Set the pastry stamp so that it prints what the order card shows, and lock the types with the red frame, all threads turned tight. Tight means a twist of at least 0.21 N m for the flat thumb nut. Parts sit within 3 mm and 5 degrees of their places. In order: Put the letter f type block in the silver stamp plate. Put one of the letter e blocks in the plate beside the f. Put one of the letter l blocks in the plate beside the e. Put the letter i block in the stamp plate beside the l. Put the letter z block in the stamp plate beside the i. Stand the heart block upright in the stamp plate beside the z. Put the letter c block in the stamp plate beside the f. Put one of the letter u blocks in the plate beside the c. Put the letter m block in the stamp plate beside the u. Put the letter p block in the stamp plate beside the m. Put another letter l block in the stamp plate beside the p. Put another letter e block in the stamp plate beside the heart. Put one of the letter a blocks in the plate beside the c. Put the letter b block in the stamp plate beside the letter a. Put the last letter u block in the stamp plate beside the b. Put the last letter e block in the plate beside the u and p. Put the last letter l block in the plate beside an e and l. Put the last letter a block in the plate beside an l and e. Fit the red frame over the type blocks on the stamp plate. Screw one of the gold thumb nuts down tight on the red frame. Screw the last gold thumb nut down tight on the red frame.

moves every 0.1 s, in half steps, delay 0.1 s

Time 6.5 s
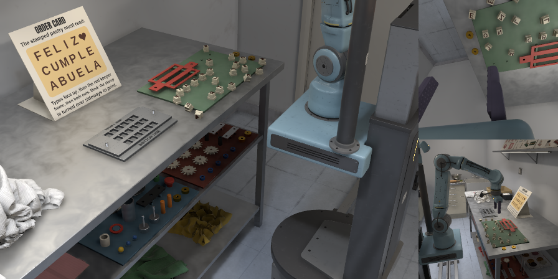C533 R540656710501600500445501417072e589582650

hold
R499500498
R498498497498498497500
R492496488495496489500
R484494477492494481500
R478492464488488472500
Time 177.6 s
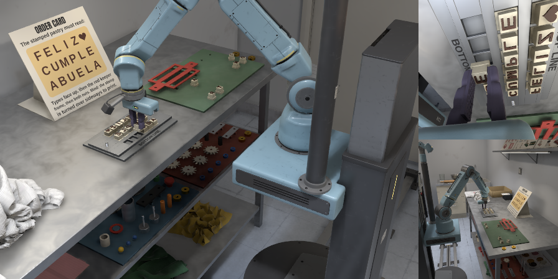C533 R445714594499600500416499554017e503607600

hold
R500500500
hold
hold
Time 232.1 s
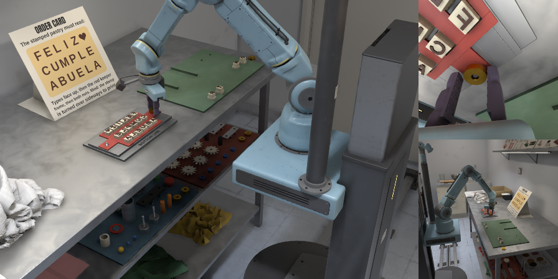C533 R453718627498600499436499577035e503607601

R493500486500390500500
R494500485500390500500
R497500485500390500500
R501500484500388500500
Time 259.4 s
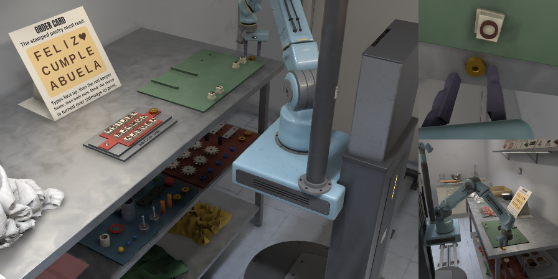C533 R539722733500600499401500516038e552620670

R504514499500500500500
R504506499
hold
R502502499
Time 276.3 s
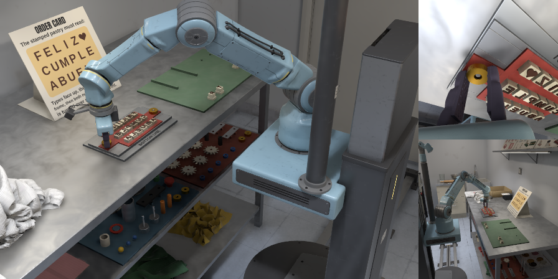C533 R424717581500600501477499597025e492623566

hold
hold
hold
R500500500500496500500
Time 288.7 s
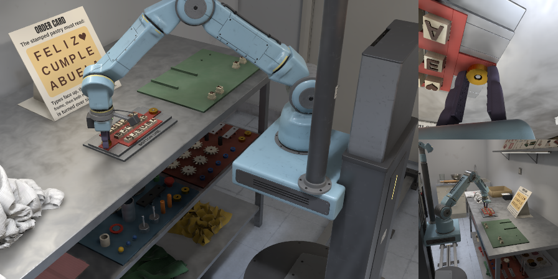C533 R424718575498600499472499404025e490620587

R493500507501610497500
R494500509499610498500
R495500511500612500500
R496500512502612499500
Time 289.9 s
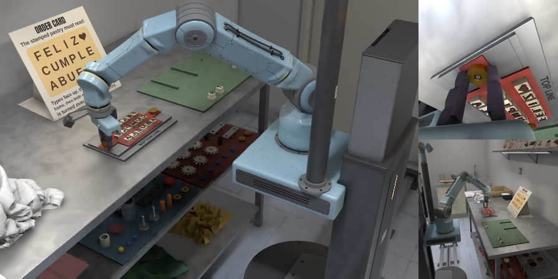C533 R424718581501600501458499591025e491625563

hold
hold
hold
R498500501500500500510
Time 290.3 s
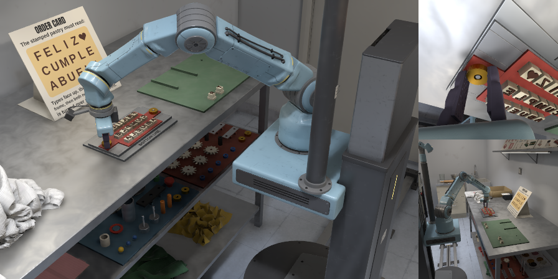C533 R424718581501600501476499597025e491625561

hold
R500500500
hold
R497500499500474500500
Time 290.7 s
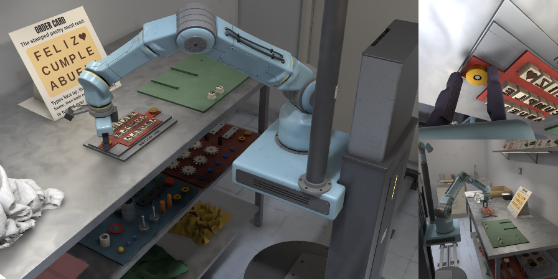C533 R424718582501600501477499597035e491625562

R490500500500430500500
R486500497500398500500
R488500494500390500500
R492500488500388500500
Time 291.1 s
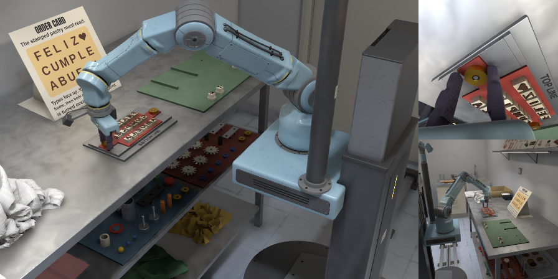C533 R422718581500600502428499570035e490624569

R495500486500390500500
R498500482500388500500
R500500483500390500500
R504500485500390500500
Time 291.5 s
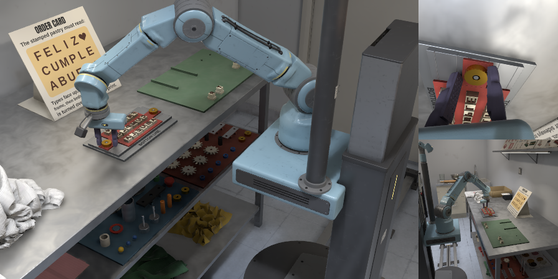C533 R421718577499600501402499482035e490622576

R508500487500390500500
R509500489500390500500
R512500489500390500500
R514500493500388500500
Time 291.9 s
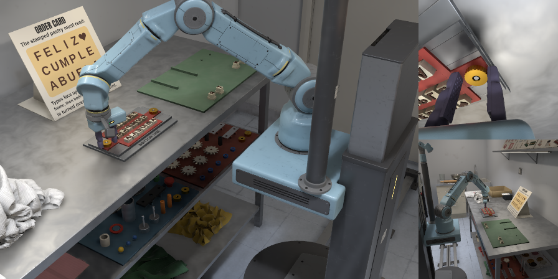C533 R423718575499600500439499420035e490620583

R517500496500390500500
R516500501500390500500
R517500503500390500500
R515500507498388501500
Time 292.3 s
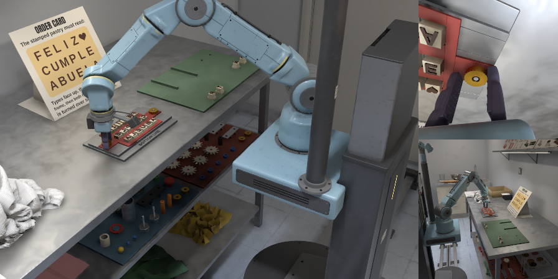C533 R426718575499600499530499404035e490619592

R513500508498388501500
R511502512500390500500
R509502513500390500500
R506500515500392500500
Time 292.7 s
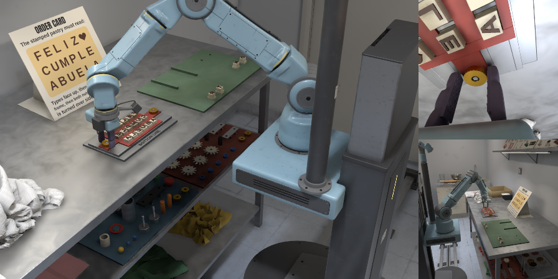C533 R429718577500600499591499460035e490620602

R503498515500394500500
R500500514500394500500
R496502515498398501500
R492500513498398501500
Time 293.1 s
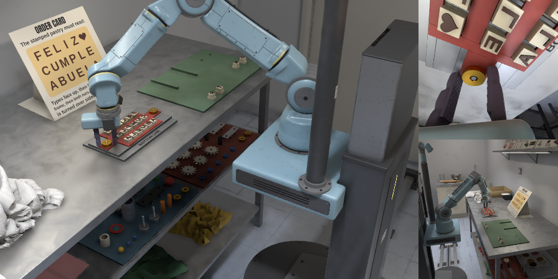C533 R429718580501600500596499528035e489623610

R491500511500398500500e492522535
R491502508500408500500e491526533
R492500503500442500500e494518519
R495500496500480500485
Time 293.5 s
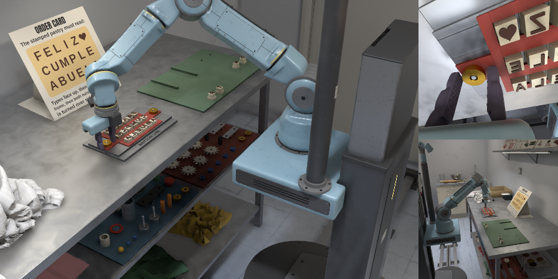C533 R427718582501600500555499584035e488627616

hold
R499500498
hold
R501500502
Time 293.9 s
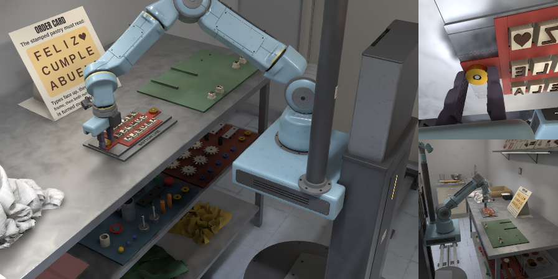C533 R426718581501600501552499586026e488628615

hold
R501500502500500500493
R501500502500500500504
hold
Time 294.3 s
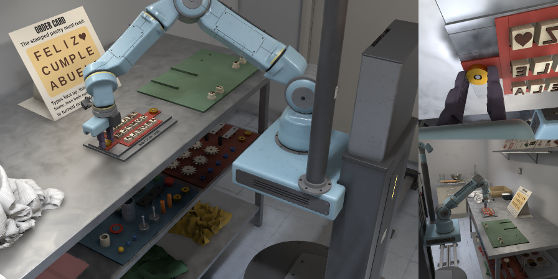C533 R426718581501600500551499586025e487628615

hold
hold
hold
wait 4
R504500499499544498500
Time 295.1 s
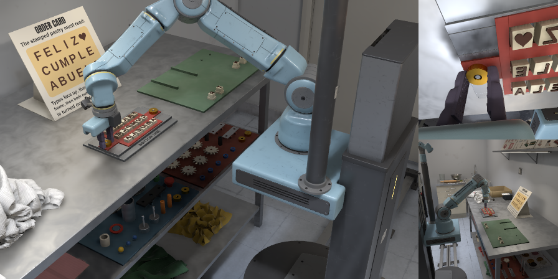C533 R426718581501600500551499586025e487628615

R509500496499586498500
R508500494502602499500
R507500493502604499500
R504500492502606499500
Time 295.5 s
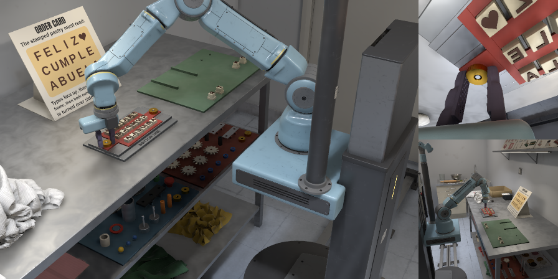C533 R428718579501600499597500523025e489624611

R504500492502606499500
R503500493501584497500
R501500497501558497500
R502500499502542499500
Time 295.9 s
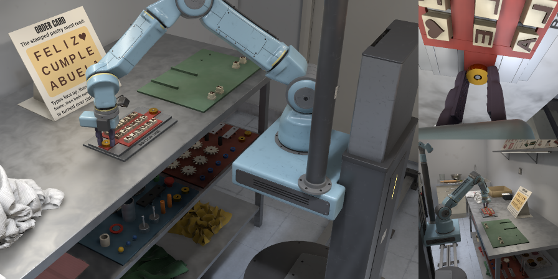C533 R428718577500600498596499473025e489622605

R502500499502536499500
R502500499501538497500
R502500499501538497500
R502500499502538499500
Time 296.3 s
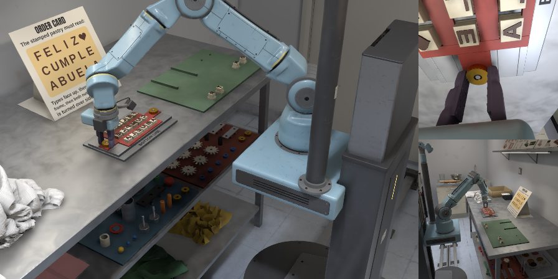C533 R427718576500600498584499445025e490621602

R502500499502538499500
R500500500501538497500
R500500500501538497500
R500500500502536499500
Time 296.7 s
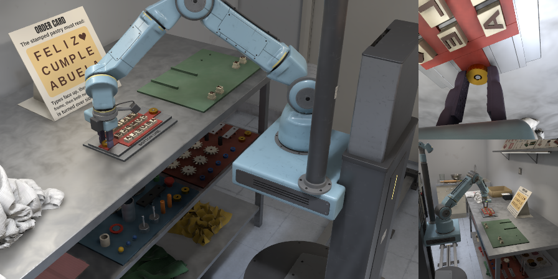C533 R427718576500600498568499427025e490621599

R500500500500540500500
R499500498499562498500
R496500498501588497500e500498476
R497500499501582497500
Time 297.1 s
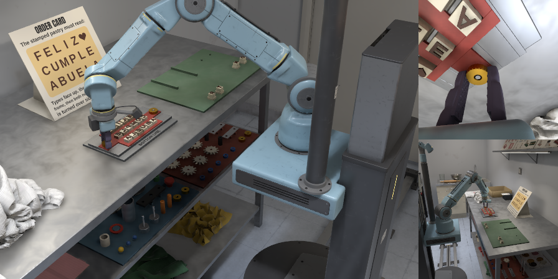C533 R425718575499600499522499402025e490620595

R498500501501556497500
R501500502501542497500
R503500501500484500500
hold
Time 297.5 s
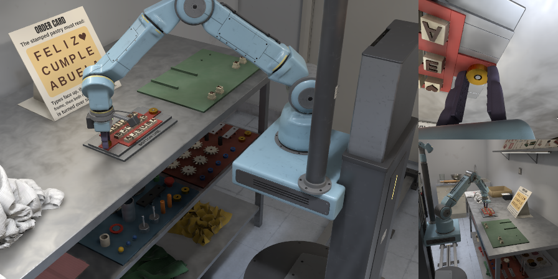C533 R425718575499600499514499401025e490620593

hold
hold
hold
R503498501500510500500
R504498499500518500500
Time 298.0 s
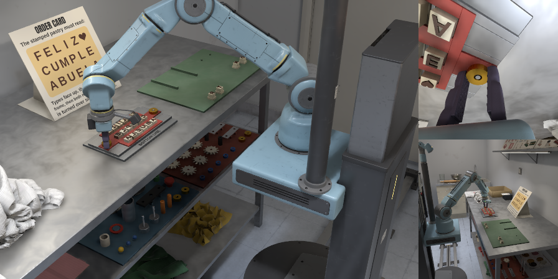C533 R425718575498600499512499401025e490620593

R506498501502514499500
hold
R507498500501504497500
hold
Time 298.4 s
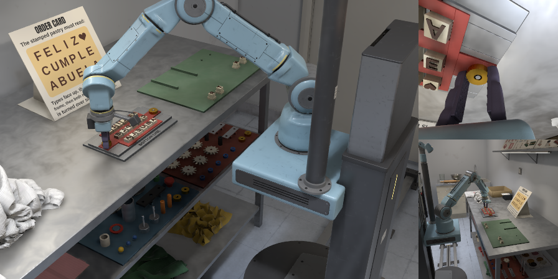C533 R425718575498600499506499400025e490620592

hold
R506498501499510498500
R504498499499518498500
R506498501501514497500
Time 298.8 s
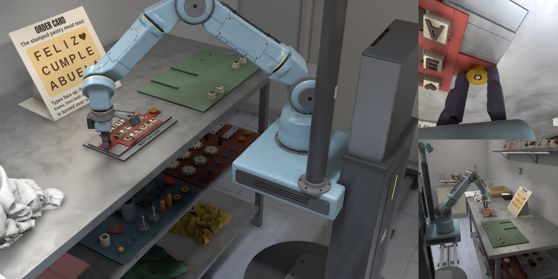C533 R425718575498600499500499400025e490620592

hold
hold
R503498501501526497500
R501498502501550497500
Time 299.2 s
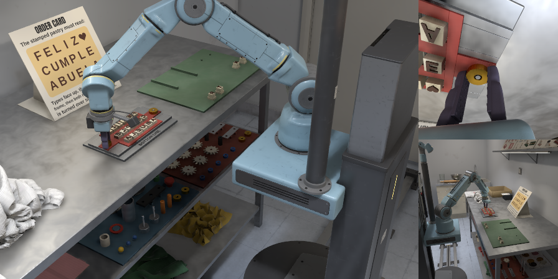C533 R424718575498600499491499400025e490620591

R501498502499552498500
R501498502500546500500
R501498502501544497500
R501498502501542497500
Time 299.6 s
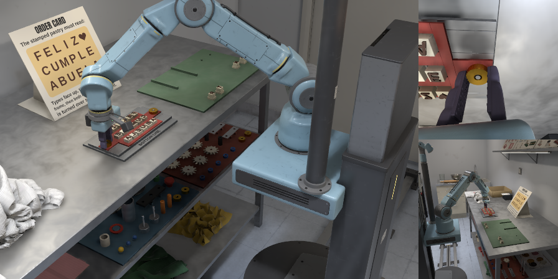C533 R423718575498600500461499408025e490620587

R501498502499542498500
R502498503500542500500
R502498503500542500500
R502498503499542498500
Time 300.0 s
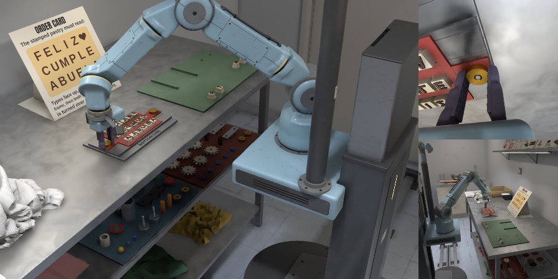C533 R423718576498600500432499427025e490620584

R502498503499542498500
R502498503501542497500
R502498503501544497500
R502498503499542498500
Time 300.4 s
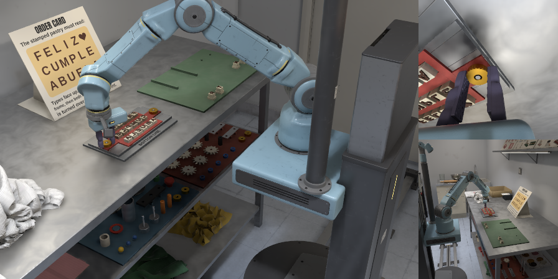C533 R422718577498600501415499447025e490621581

R502498503499542498500
R504498502500542500500
R504498502500534500500
R502500499500490500500
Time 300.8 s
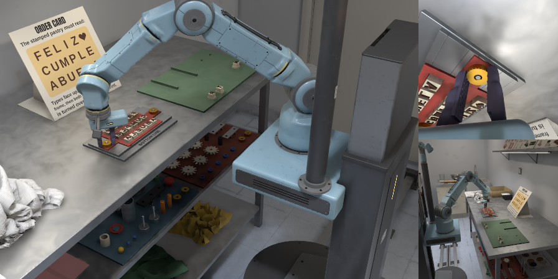C533 R422718577498600501404498474025e490621579

hold
hold
hold
hold
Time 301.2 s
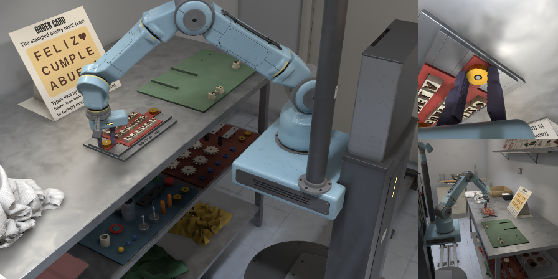C533 R422718577498600501405499467025e490621580

R503498501499508498500
R504498499499516498500
R506498501501514497500
hold
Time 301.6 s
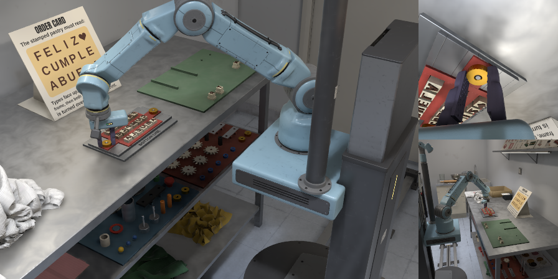C533 R422718577499600501404499473025e490621579

R506498501500504500500
R504498499500504500500
hold
R500500500500500500500
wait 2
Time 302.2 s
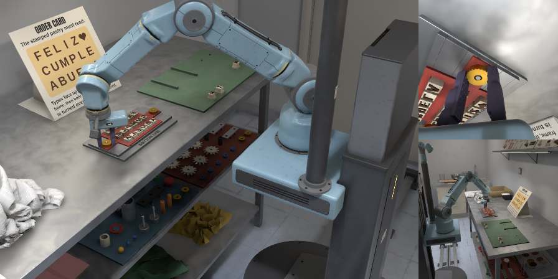C533 R422718577499600501404499474025e490621579

hold
R500500500500500500500
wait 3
R500500500500500500510
hold
hold
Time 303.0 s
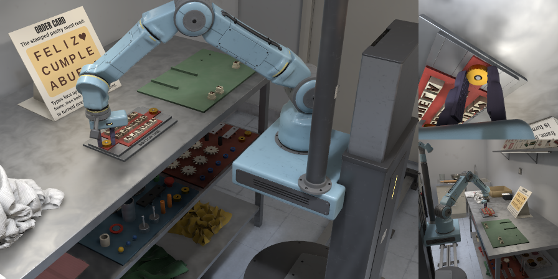C533 R422718577499600501404499473028e490621579

hold
hold
hold
R500488500500502500500
R500476500500504500500
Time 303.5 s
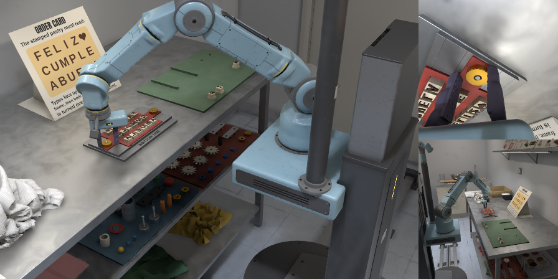C533 R422718577499600501404499473035e490621579

R500456500
R504442502499498498500
R512430511499486496500
R524420520497474492537
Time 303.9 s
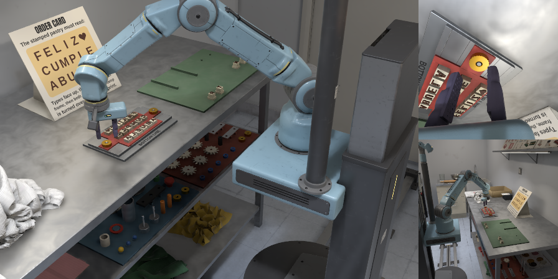C533 R422708578500600500404500473035e494616580

R535414529495460489500
R543412541491450487500
R549412546490442485500
R550416548488438486500
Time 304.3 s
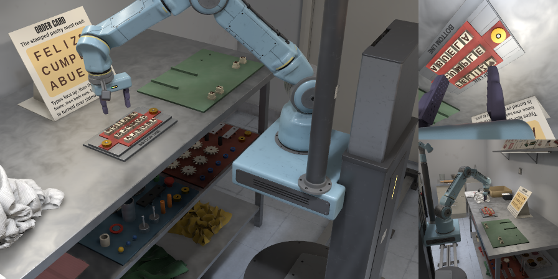C533 R431689585508600497418505444069e503606589

R549428546485438486500
R546440546484442487500
R540456540486450490500
R532472529487462492500
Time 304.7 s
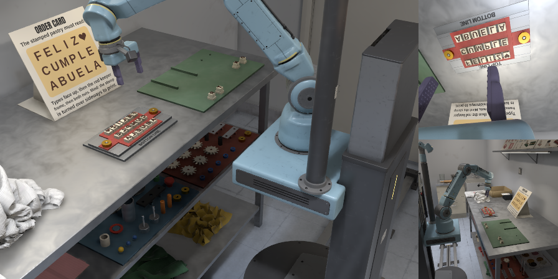C533 R441674595520598493450503413072e510601598

R519488516491476494500
R508498509496488498500
R504500502
hold
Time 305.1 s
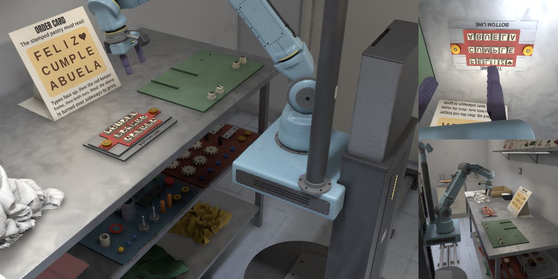C533 R445671598524597491465500406072e511600600

hold
hold
hold
hold
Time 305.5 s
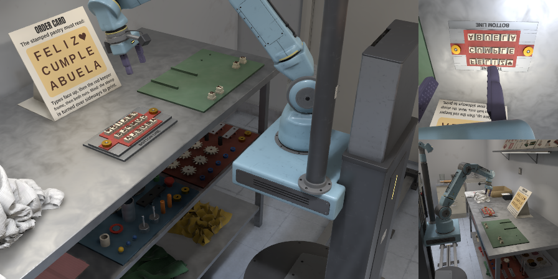C533 R445671598524597491465500406072e511600600

hold
hold
hold
hold
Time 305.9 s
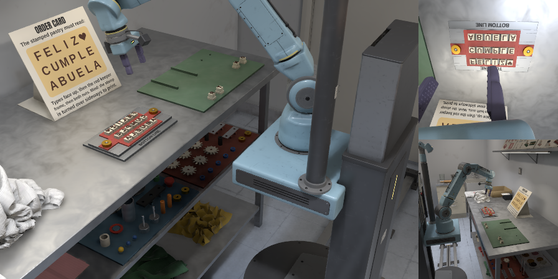C533 R445671598524597491465500406072e511600600

done
